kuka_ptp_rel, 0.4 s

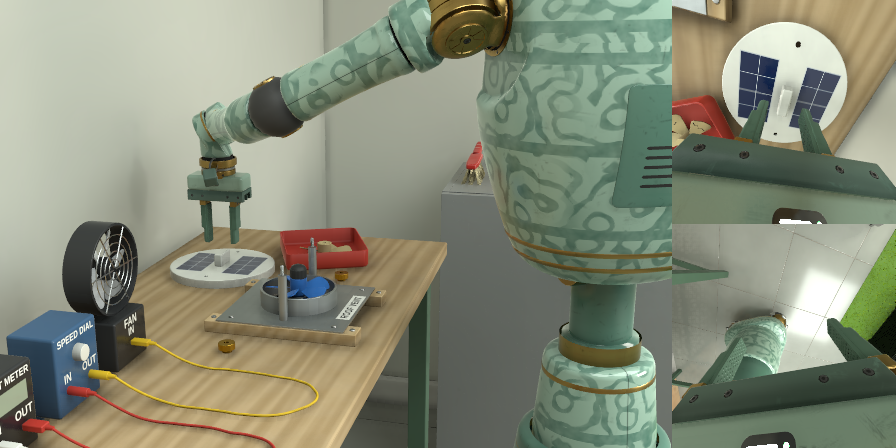R joints 7 -2 12 94 135 122 126, 372 -293 -9, 0 0 -100, 0 -100 0, 110. L joints 45 51 -43 52 92 -94 -10, 467 534 71, 0 0 -100, 51 86 0, 42. Torso joints 472. Base. Camera -1179 735 545, 93 -24 -27, -25 -97 -1

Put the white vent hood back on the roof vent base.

L: PTP_REL {A1 0.03, A2 -3.80, A3 -0.11, A4 -7.68, A5 -3.21, A6 5.23, A7 -5.87}
